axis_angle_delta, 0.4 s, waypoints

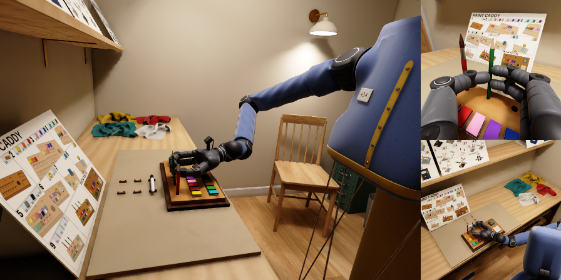R 740 -98 896, 86 50 -11, 50 -86 2, 0, tips 0 -13 159, 15 10 160, -15 10 160. Base. Camera 740 645 1237, -15 -94 -30, -99 13 8

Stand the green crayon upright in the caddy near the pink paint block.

position: -0.7 -0.4 -1.3; rotation: 0.54 -0.84 -0.07 6.0; gripper: 0.0; thumb: 0.0 0.3 -0.2; index: 0.0 -0.2 -0.1; middle: 0.0 -0.1 -0.1
base: 0.0 0.0 0.0
